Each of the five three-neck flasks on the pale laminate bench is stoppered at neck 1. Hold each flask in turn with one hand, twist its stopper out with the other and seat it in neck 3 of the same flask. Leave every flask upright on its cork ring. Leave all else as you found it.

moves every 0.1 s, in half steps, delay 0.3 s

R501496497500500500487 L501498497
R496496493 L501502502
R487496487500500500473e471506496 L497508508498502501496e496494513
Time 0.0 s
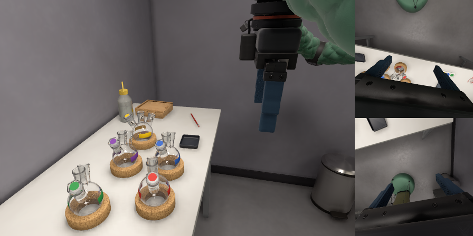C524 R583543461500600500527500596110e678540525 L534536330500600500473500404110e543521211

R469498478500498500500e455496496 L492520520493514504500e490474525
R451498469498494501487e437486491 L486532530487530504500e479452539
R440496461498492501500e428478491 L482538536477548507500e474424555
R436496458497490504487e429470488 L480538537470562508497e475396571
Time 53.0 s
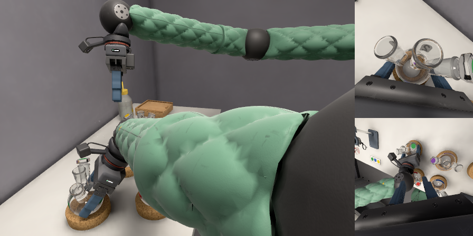C524 R459548383497592460478538590043e575520457 L437606355439577482471500596085e527516260

R499492507503500501500 L511486504
R491490513506502499500 L518476504
R485488519513504498500 L531458509e498488510
R482488522517504498500e483486466 L544440512e500474504
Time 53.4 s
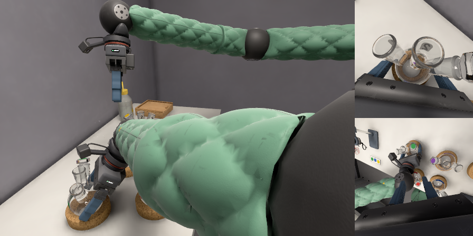C524 R459548384497592460478538590043e575520458 L437606355439577482471500596102e527516260

R480486523521504498500e474470448 L554418518500510500500e503462492
R479488526523506497500 L557408525500520500500e504462482
R479482524523506497500 L556414544500530500500e504462494
R479486526521506498500 L556430566499534498500
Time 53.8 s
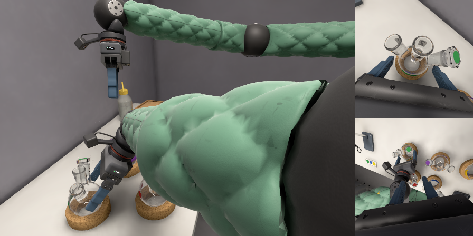C524 R456546387497595468480531593043e573515455 L443598357438577482471500596102e527510258

R479488526521504498500 L556456590499536498500
R480488528521504498500 L555476605500536500500
R480488528521506498500 L551492611500536500500
R483486524520506499500 L546500614500536500500e491512572
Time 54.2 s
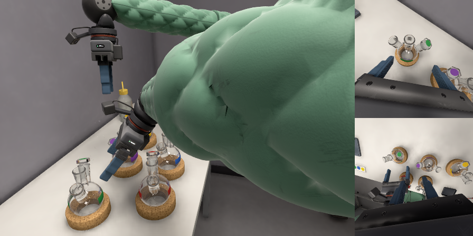C524 R451544392498599483485516598043e570508447 L454582365436577494490500600102e529500254

R488488517513502500500 L527512603500530500500
R493490513507500501500 L506520591500524500500
L488522557
L480518528
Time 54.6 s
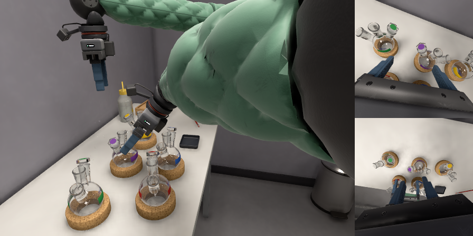C524 R446542398500600498489502599043e567502438 L465580388437577511516500599102e527499264

L483510506
L494504501
R504494498 L497498499
L500498500
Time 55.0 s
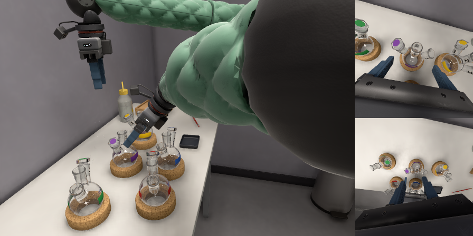C524 R444541400500600501489499599043e566501436 L463584401439577517527500596102e527503274

hold
hold
R504498500
hold
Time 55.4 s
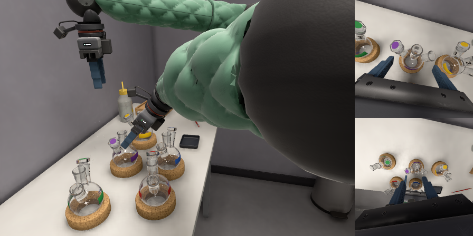C524 R444541399500600501489499599043e566501436 L462585401439577517527500596102e526504275

hold
hold
hold
L504498498
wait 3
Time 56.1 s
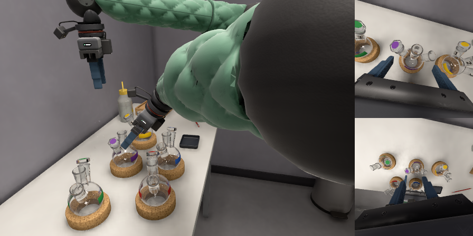C524 R444541399500600501489499599043e566501436 L461585401439577517527500596102e526504274

L496510502
L488524504
L485536505501502502500
L482536505
L482538505
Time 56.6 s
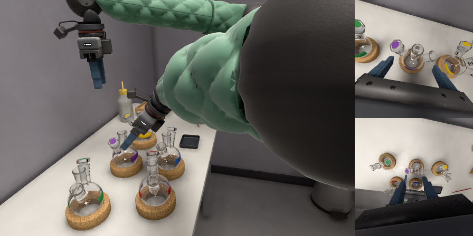C524 R445541399500600501489499599043e566501436 L461587401439577517527500596102e526504274

L485532505e499534534
L487530504
L487528506
L488530504
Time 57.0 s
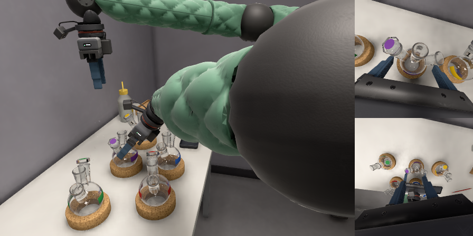C524 R444541399500600501489499599043e566501436 L456596402438577518527500596102e526510277

L488528504
L490520503
L495512503
L498504501
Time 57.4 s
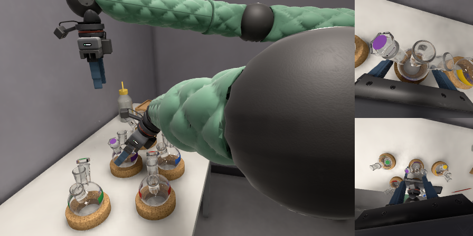C524 R445541400500600501489499599043e566501436 L453603403438577518527500596102e526514280

L502500499
hold
L502498499498500501465
L503496501
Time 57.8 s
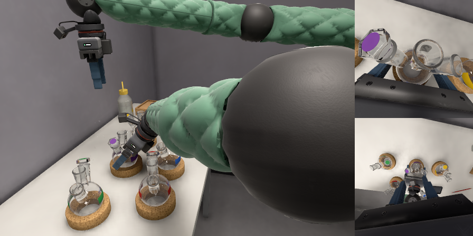C524 R445541399500600501489499599043e566501436 L452606404438576518528500596102e526517282

hold
hold
hold
hold
hold
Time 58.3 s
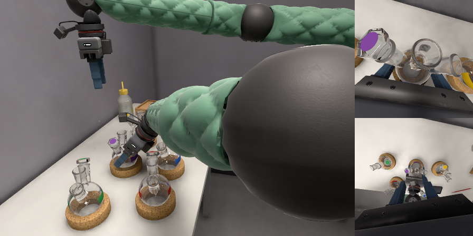C524 R444541400500600501489499599043e566501436 L452606404438576517527500596085e526517282

hold
L503486501
L502474499
L499452498498500501500
R504498500e488510463 L497440499493502504500e501476520
R504504500e488510463 L491448500481506507500e500472536
R504516500 L486472498471510510500e504486552
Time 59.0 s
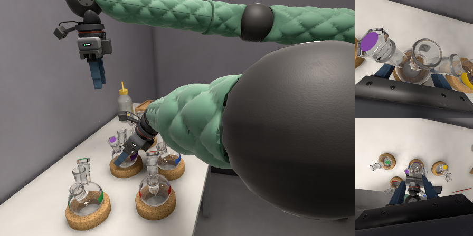C524 R444541400500600501489499599043e566501436 L452604404438576517528500596085e526516282

R503540501 L481486498466512513500e505492563
R503562501 L479496499466510513500
R504574503502500499500 L482498500471510513500
R505576502 L486498498474508511500
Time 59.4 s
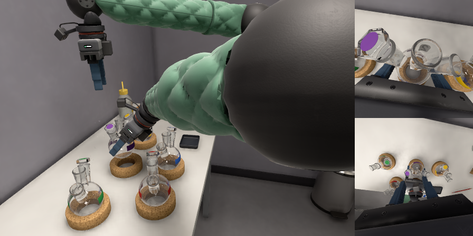C524 R445542399500600502489498599043e567501437 L449595403435575511531513594085e526508285

R504556500 L490496498482506509500
R504534500 L495498498489504505500
R504514500
L501496497
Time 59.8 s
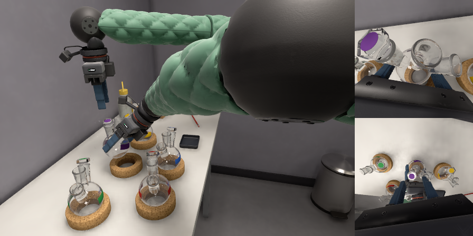C524 R444558400500600502489498599043e566509438 L445595403429571500536536586085e528505294

R504498498
hold
hold
L503496501
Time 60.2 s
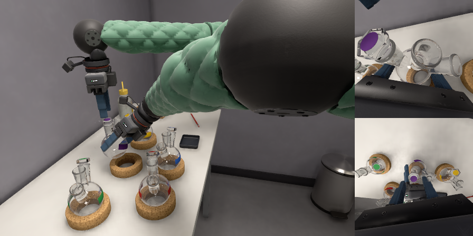C524 R445563400500600502489498599043e567512438 L444595403428569498537541583085e528505296

hold
R504502498
R504512498
R504524498499500498500
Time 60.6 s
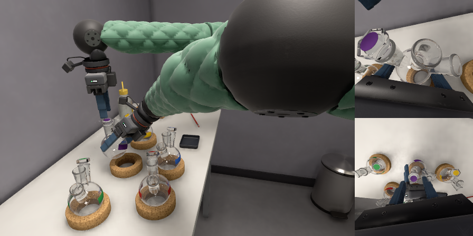C524 R445563400500600502489498599043e566512438 L444595403428569498537541584085e528505296

R504532498
R504528498
R504516500 L502496499
R504504500
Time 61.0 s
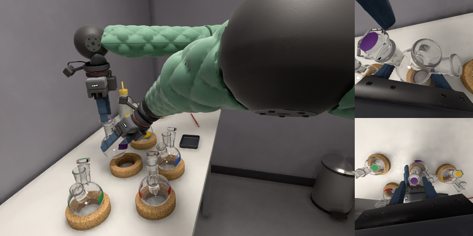C524 R445567400501600502489498599043e566514438 L444595403428569498537541584085e528505296

R504500500
R504498498500500500468
hold
hold
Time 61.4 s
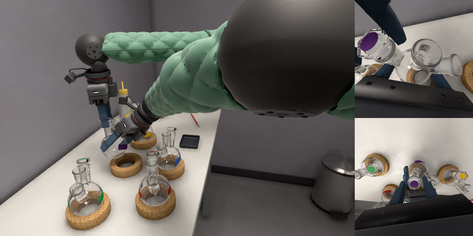C524 R445571400501600502489498599043e566517438 L444595403428569498537541584085e528505296

hold
R504496500500504500500e489500465
R504494500500516500500
R504492498501534502500
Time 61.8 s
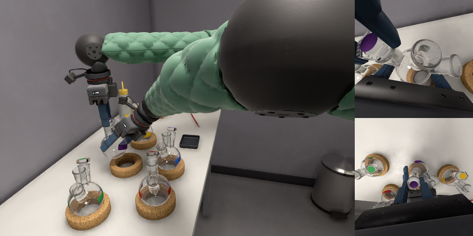C524 R445571400501600502489498599029e566517438 L444595403428569498537541584085e528505296

R504492498501554502500
R504494498500566500500
R502492499500560500500
R502488499500544500500
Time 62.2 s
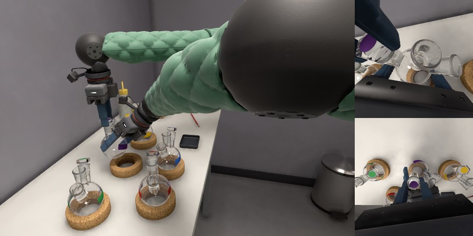C524 R445571400501600502506498600029e566516438 L444595403428569498537541584085e528505296

R504476498500532500500
R503464501501524502500e489486465
R497448508497518504500 L504496498502500499500
R490440521491516504500 L504494498507500496500
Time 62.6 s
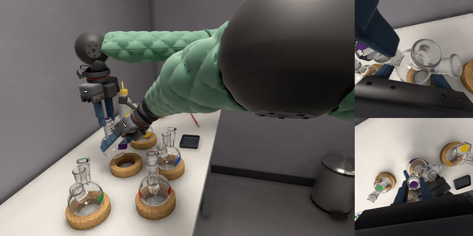C524 R444570400501600502544498590029e566517438 L444595403428569498537541584085e528505296

R485460541483510506500 L502498499517500494500
R483486560474504511500 L501498502524500490500
R499506565467500514500 L501498502529500487500
R521512559466500517500 L504496503532500488500
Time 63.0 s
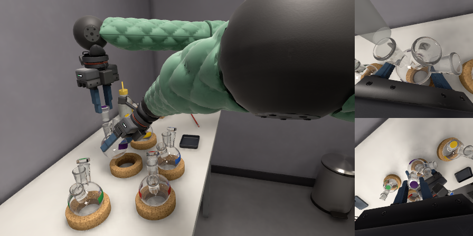C524 R443560403499600497555503583029e566512438 L444595403429571500537537585085e528505295

R545512549466500517500e550558596 L504496500532500488500e496532470
R560512530469500513500 L505494502528502488500
R554516513476500510500 L502492499521502492500
R537520497485498505500 L504496498512500496500
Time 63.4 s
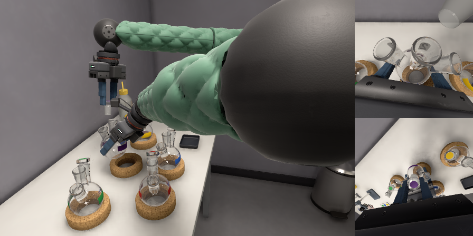C524 R443561416489596475554527579029e573518453 L444596404435575516539515591085e526509286

R517514489 L501498497505500497500
hold
R503496496
L504496498
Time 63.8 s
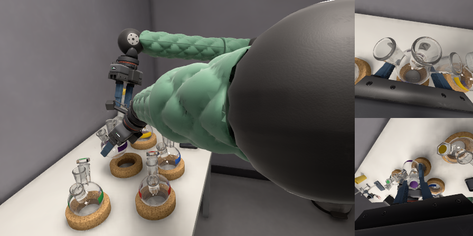C524 R453566418483591461552542575029e585528471 L444595404439575525540501592085e526511279

hold
R504494498
hold
R503494496 L502496495
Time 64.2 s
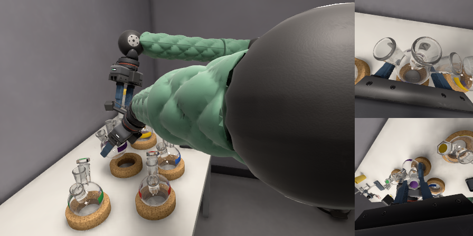C524 R453566418483591461552542575029e585529472 L444596404440576526540501591085e526512279

hold
hold
R501496497
hold
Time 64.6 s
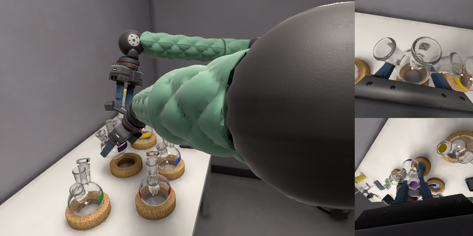C524 R453566418483591461552542575029e585529472 L444596404440576526540501592085e526512279

R499496498
R496496500499500498500
R495498498
R496504493
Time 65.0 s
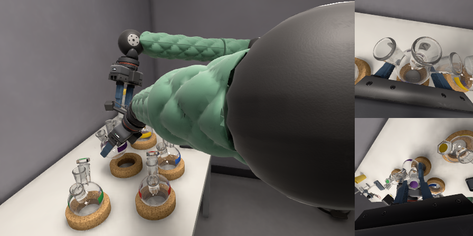C524 R453566418483591461552542575029e585529472 L444595404440576526540501592085e526512279

R499512489
R498520487
R497524486502492504500
R496526484504480509500
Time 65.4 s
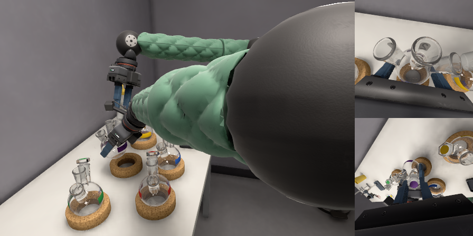C524 R451567418484591461552542575029e584529470 L444596404440576526540501591085e526512279

R497524486504470513500
R498522487505464515500e480516465
R499516489506464517500e480508470
R499512489506466517500
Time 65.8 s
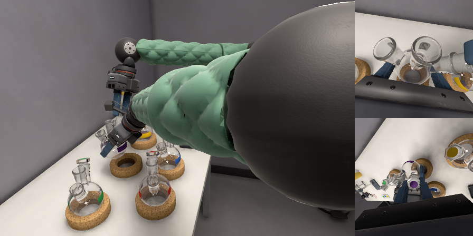C524 R450573415484591461543542580029e583532468 L444596404440576526540501592085e526512279

R500510491509454522500
R501508493513434529500
R501504493512438528500
R502502495508466516500
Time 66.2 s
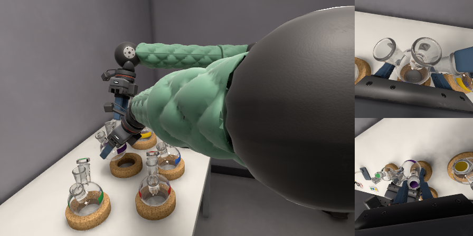C524 R450575414484590460515542589029e582533467 L443597403440576525540501592085e526512279

R502502495503488505500
hold
hold
R502498495
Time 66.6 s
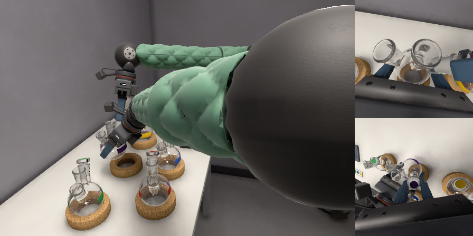C524 R450575414484591461480536591029e583534467 L443596403440576525539501592085e526512279

R504494498 L505490502501502502500
R502490499
R503488501
hold
hold
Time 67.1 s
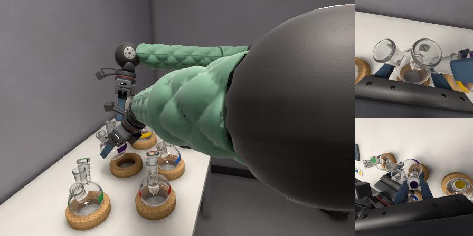C524 R450575414484591461479536591029e583534467 L444596404440576525539501592085e526512279

hold
R501494497500498500514
L503498496
R504492498499500503500
hold
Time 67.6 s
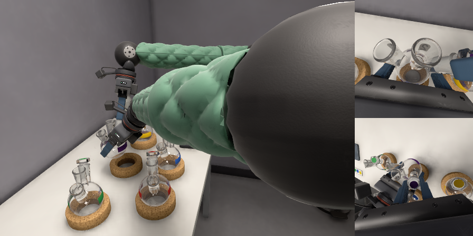C524 R450574414484591461479536591029e583534467 L444595404439575526540501592085e526512279

R504486504 L504494500
R508466512e486486485 L506496499
R511442521e490470494 L517498498500496500500
R514424529 L535502498501490502500
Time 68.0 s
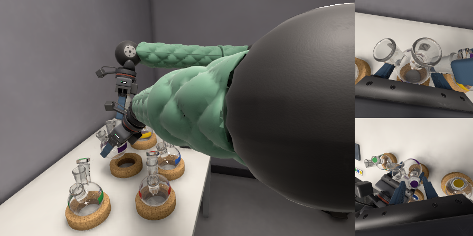C524 R450574414484590460478536591043e583534468 L444596404440575526540501592085e526512279

R514436524 L542514499501488502500
R509462513 L535532498500492500500
R504488504 L521542498500496500500
R500496500 L508538498
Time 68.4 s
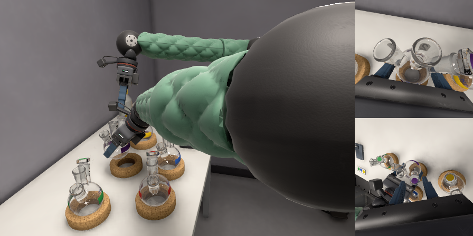C524 R452564419484590461478536591043e584528471 L447596404438575524537501593085e526512279

L501522497
L503510496
L504502496
hold
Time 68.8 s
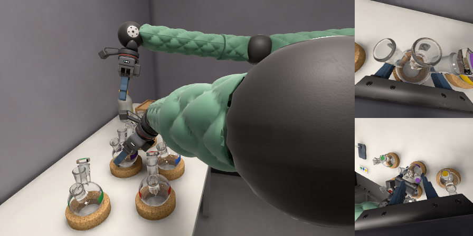C524 R453560421484590460478536591043e585526472 L452604404437575521533501594085e526516280

L503502496
hold
hold
hold
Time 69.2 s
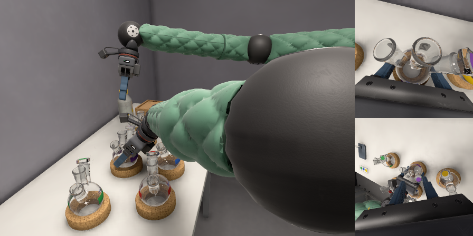C524 R453559421484590460478536591043e585526472 L452605404437575522533501594085e526517280

hold
R501498497
hold
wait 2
R503496496 L501502497499500498517
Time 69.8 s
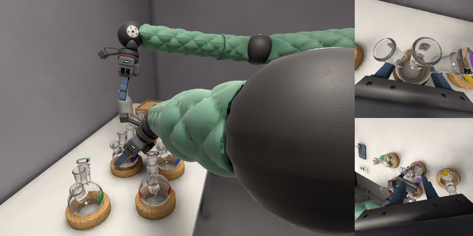C524 R452559421484590460478536591043e585526472 L452605404437575522533501594085e526517280

hold
hold
hold
R503490501502502499500 L504492496
R503484510503506496500 L507488496
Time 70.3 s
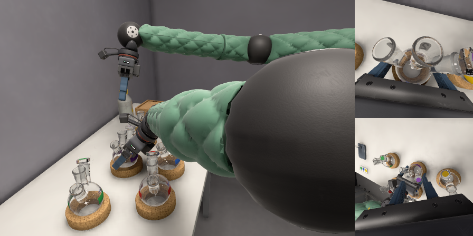C524 R452560421484590460478536591043e585526472 L452606404438575521533501594102e526518280

R504480516508512494500 L511478495
R504480521511518490500 L519464493499500498500
R504478521513522487500 L525456487496498491500
R505478522515526486500 L531454487489496479500
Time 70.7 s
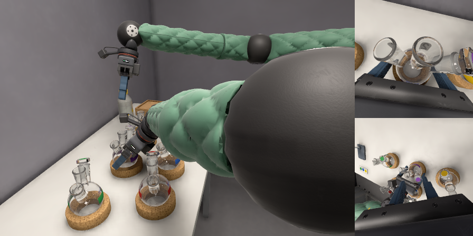C524 R452559422484591461480535591043e585525472 L452605404438575521533501594102e526517279

R505476522515526486500 L538450483484498468500
R505478522515526486500 L546444481484504463500e502466513
R505478520515526486500 L551430481487510475500
R506476521516524487500 L554416482497516495500
